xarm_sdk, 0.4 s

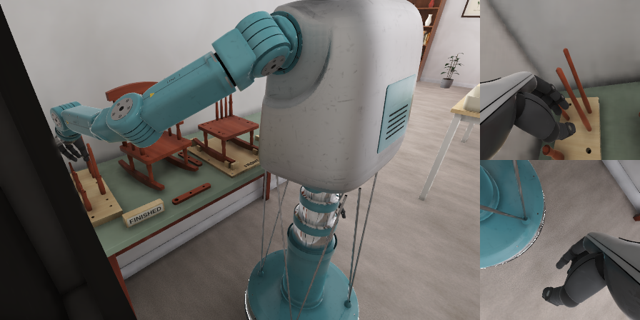R 36 -299 458, -66 -6 -75, 74 7 -67, 24, tips 15 19 124, 16 74 126, 6 43 74. L 620 517 840, 14 -26 -96, -87 -50 0, 24, tips 16 -27 125, 24 -66 126, 7 -66 125. Base. Camera -310 647 1260, 63 -60 -49, -69 -73 0
right.set_servo_cartesian([35.7, -298.8, 457.8, -138.2, 0.0, 95.1])
right.set_gripper_position(216)
right.move_thumb(15.2, 19.4, 124.2)
right.move_index(15.6, 74.1, 125.7)
right.move_middle(6.3, 43.5, 74.5)
left.set_servo_cartesian([620.5, 517.1, 840.3, 179.8, -17.1, -59.9])
left.set_gripper_position(212)
left.move_thumb(15.6, -27.2, 124.6)
left.move_index(24.1, -66.0, 125.7)
left.move_middle(6.6, -66.3, 125.1)
base.move(0.0, 0.0, 0.0)

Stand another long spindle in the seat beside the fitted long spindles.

right.set_gripper_position(217)
right.move_thumb(15.0, 19.0, 125.0)
right.move_index(15.5, 74.3, 125.7)
right.move_middle(6.3, 43.5, 75.0)
left.set_servo_cartesian([632.2, 498.1, 817.4, 179.8, -17.1, -59.9])
left.set_gripper_position(211)
left.move_thumb(15.3, -26.9, 124.7)
left.move_middle(6.6, -66.8, 125.0)
base.move(0.0, -0.1, 0.0)
